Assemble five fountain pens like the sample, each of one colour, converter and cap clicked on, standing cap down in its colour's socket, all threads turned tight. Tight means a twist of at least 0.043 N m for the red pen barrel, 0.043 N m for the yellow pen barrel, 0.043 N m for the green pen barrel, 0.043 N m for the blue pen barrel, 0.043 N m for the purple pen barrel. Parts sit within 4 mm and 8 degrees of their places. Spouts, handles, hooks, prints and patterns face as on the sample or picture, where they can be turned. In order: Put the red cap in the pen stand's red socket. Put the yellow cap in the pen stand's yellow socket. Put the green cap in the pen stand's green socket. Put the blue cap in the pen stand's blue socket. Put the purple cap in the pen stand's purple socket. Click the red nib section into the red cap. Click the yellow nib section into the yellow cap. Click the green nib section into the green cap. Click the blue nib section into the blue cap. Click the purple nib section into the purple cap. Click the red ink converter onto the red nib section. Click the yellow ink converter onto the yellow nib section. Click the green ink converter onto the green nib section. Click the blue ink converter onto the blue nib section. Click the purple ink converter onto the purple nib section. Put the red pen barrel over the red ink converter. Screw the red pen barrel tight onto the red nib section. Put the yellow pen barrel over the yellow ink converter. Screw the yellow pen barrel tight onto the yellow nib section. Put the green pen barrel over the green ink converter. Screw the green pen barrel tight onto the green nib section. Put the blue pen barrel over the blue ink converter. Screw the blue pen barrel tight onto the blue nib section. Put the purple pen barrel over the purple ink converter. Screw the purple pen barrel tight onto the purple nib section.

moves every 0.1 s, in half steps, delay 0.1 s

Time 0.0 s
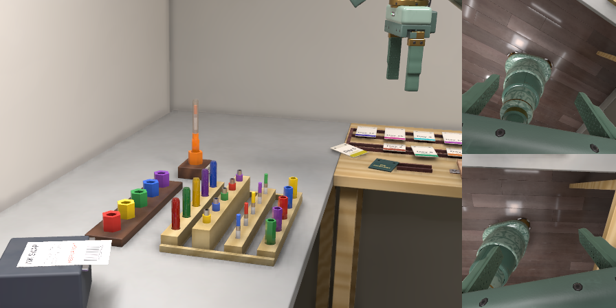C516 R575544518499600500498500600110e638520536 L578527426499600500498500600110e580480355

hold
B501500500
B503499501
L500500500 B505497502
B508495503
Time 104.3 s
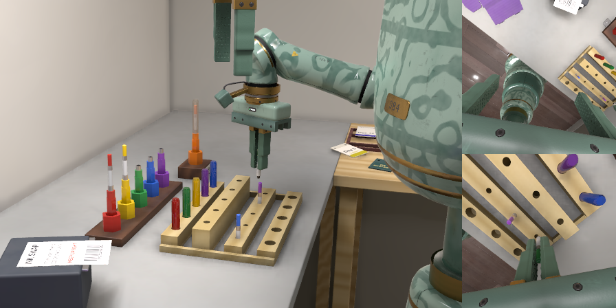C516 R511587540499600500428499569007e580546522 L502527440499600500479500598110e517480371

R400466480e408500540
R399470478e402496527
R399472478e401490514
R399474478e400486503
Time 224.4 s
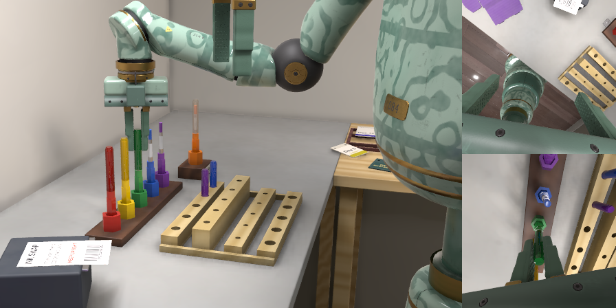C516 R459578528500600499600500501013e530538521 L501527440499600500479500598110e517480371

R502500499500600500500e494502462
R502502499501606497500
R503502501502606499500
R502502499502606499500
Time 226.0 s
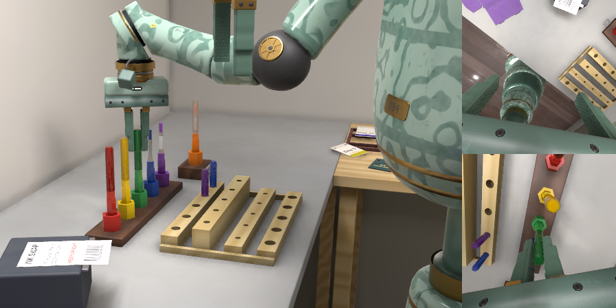C516 R459578528500600499401500489013e521532491 L501527440499600500479500598110e517480371

R500506500499608498500
R500506500499606498500
R500506500499606498500e496494493
R501506502500608500500
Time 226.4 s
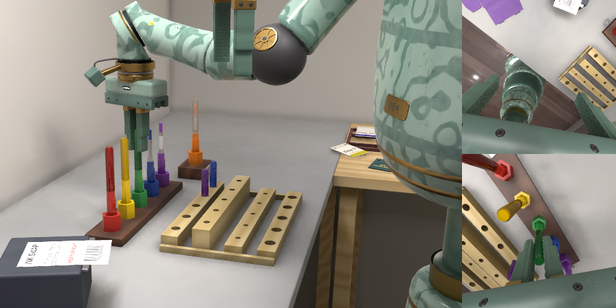C516 R459578528499600499429500571013e518529487 L501527440499600500479500598110e517480371

R501506502499608498500
R501506502499606498500
R500506500501606497500
R502506499501606497500
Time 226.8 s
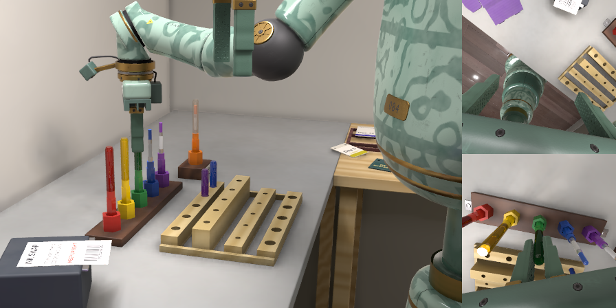C516 R459578529500600500501500600013e517526485 L501527440499600500479500598110e517480371

R503506501500598500500
R503506501500584500500
R500506500499558498500
R500506500499528498500
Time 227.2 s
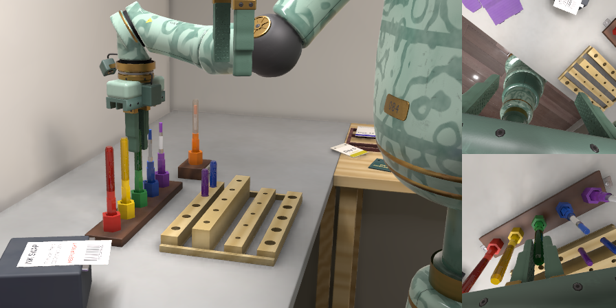C516 R459578529500600500558500582013e516525483 L501527440499600500479500598110e517480371

hold
hold
R502506499500498500510
R502506499500498500509
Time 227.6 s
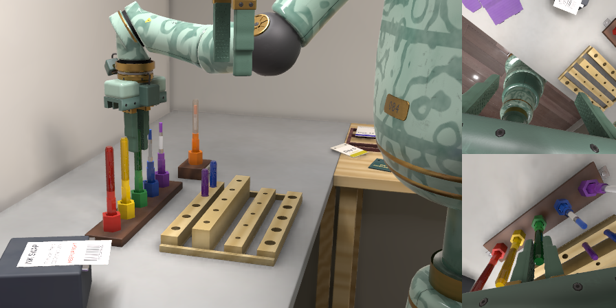C516 R459578529500600500561500579013e516525483 L501527440499600500479500598110e517480371

hold
hold
hold
R499498503
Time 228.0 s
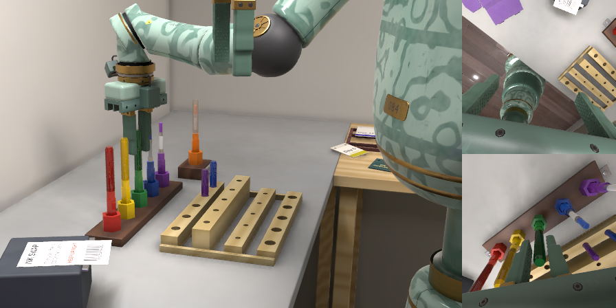C516 R459579528500600500561500579022e516525483 L501527440500600500479500598110e517480371

R501496502498496501500
R501494502498484501500
R500492500500466500500
R500494500500436500500e505506509
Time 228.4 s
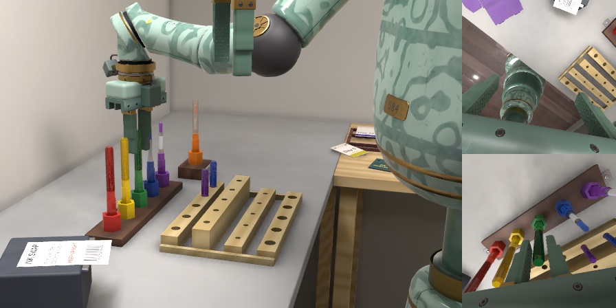C516 R459578529500600499550501586022e516525484 L501527440499600500479500598110e517480371

R500496500500408500500
R501498502500396500500
R500500500498392501500
R502500499498392501500
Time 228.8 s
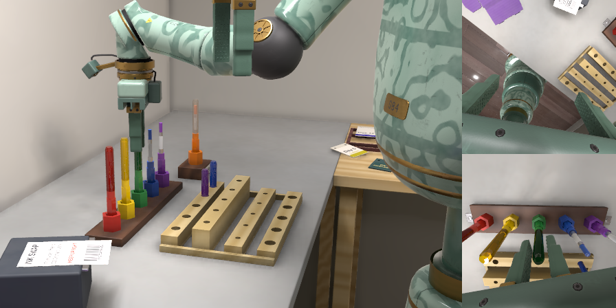C516 R459578529500600500490500600022e517526485 L501527440500600500479500598110e517480371

R502500499498392501500
R500498500501394502500
R500498500501394502500e510514513
R502500499498392501500
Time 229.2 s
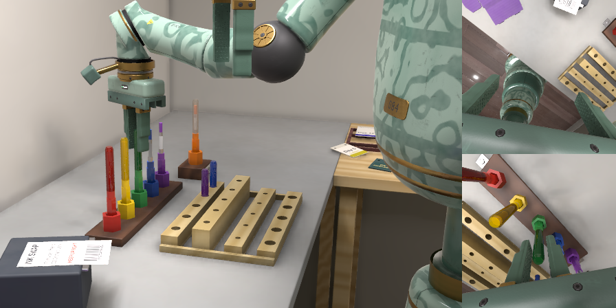C516 R459578528500600500416500555022e519529487 L501527440499600500479500598110e517480371

R502500499498392501500
R502500499500392500500
R502500499500394500500
R502498499498394501500
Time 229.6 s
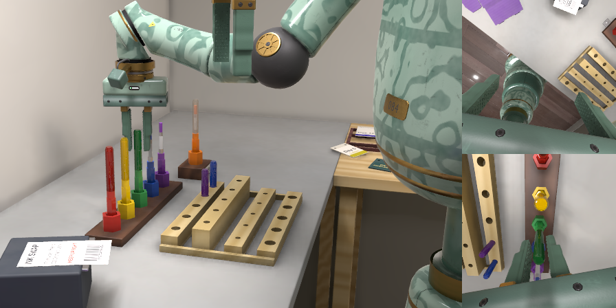C516 R459578528500600500402500478022e520531490 L501527440499600500479500598110e517480371

R501498502498392501500e513514522
R501500502498392501500
R501500502498394501500
R503500501499394503500
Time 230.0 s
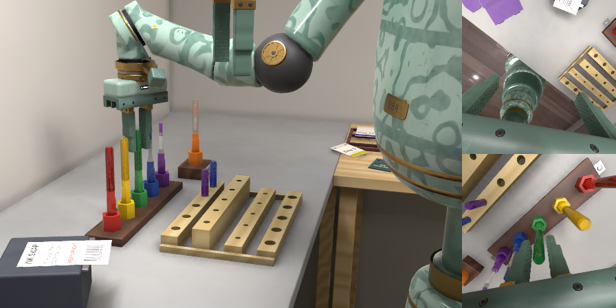C516 R459578528500600499439500421022e522533494 L501527440499600500479500598110e517480371

R502498499499392503500
R501498502498392501500e513514534
R501498502500394500500
R501500502500394500500
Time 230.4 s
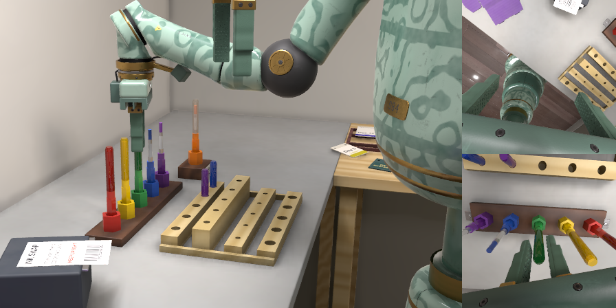C516 R459578528500600500524500403022e525536501 L501527440500600500479500598110e517480371

R500500500498392501500
R500500500498392501500
R501500502498394501500e515506549
R500498500498394501500
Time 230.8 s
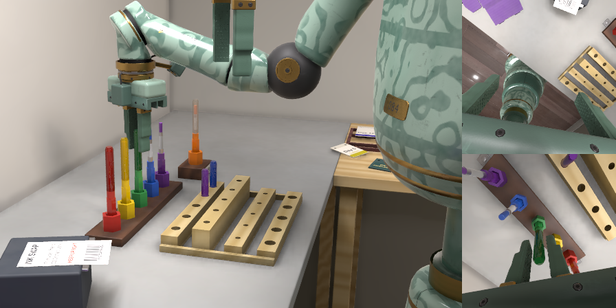C516 R459578528500600500581500441022e527538507 L501527440499600500479500598110e517480371

R500500500498396501500
R500500500498408501500
R500498500500428500500
R500498500500458500500
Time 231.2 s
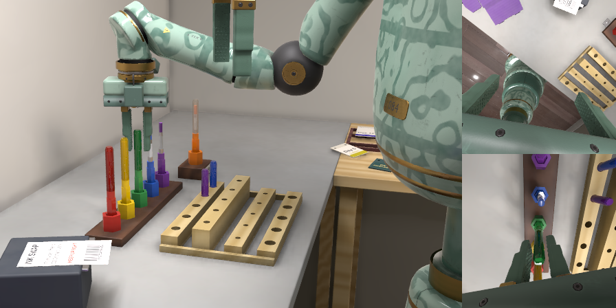C516 R459578528500600500599500514022e530538519 L501527440500600500479500598110e517480371

hold
hold
hold
R502498499500502500487
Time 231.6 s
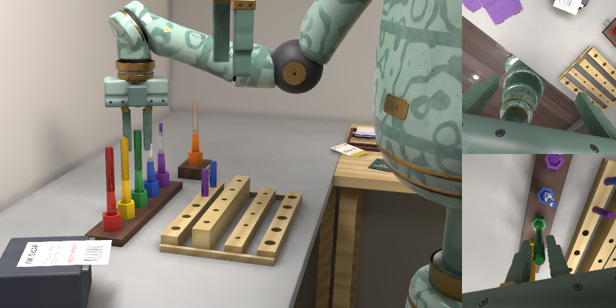C516 R459578528500600500598500521022e530538520 L501527440500600500479500598110e517480371

hold
hold
hold
R501500502500508500496
R501500502500522500504
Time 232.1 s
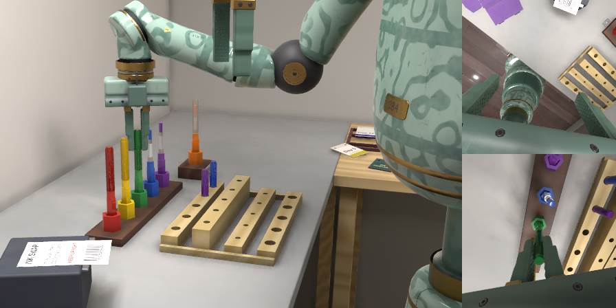C516 R459578528500600500598500519013e530538519 L501527440499600500479500598110e517480371

R503500501500548500500
R502500499500580500500
R502500499502600499500
R502502499501606497500
